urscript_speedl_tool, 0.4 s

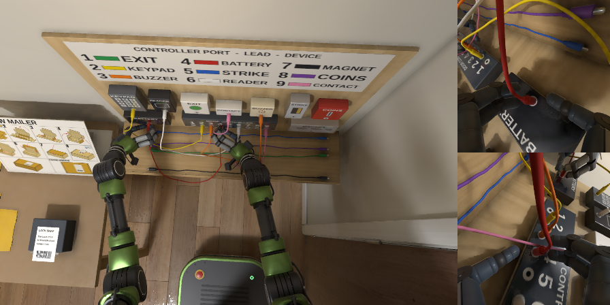R -55 1149 341, -68 5 73, -42 -85 -33, 40, tips 0 -29 130, 12 29 131, -12 27 131. L -301 1153 354, 64 36 68, -74 53 41, 36, tips 0 27 129, 12 -27 131, -12 -26 131. Base. Camera 1268, -2 98 22, 100 2 0

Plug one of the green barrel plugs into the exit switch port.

speedl(in_tool([0.003, 0.003, -0.048, 0.00, 0.00, 0.00]), a=5) # right
rq_move(156) # right
set_thumb([0.000, -0.005, 0.000]) # right
set_index([0.000, 0.005, 0.000]) # right
set_middle([0.000, 0.011, 0.000]) # right
speedl(in_tool([0.000, -0.001, -0.049, 0.00, 0.00, 0.00]), a=5) # left
rq_move(155) # left
set_thumb([0.000, 0.012, 0.000]) # left
set_index([0.000, -0.010, 0.000]) # left
set_middle([0.000, -0.013, 0.000]) # left
set_base([0.000, 0.000, 0.000])
